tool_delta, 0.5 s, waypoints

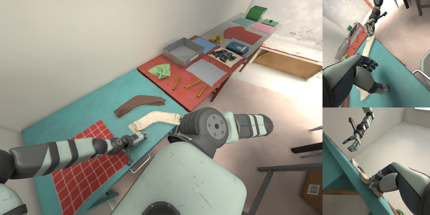R 134 673 315, -81 58 12, -57 -82 8, 0, tips 14 27 106, 20 39 104, 4 40 105, -10 38 102. L -121 639 160, -2 100 0, -69 -1 -72, 59, tips 13 -4 104, 17 -75 105, 3 -75 105, -10 -75 102. Base. Head -52 58. Camera 1491, 0 85 53, 100 0 0

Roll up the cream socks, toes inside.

R498505497509500499500t501522493i497491496m500495497r500500500 L499500500500500500501t500500500m500500500r500500500 B500500500
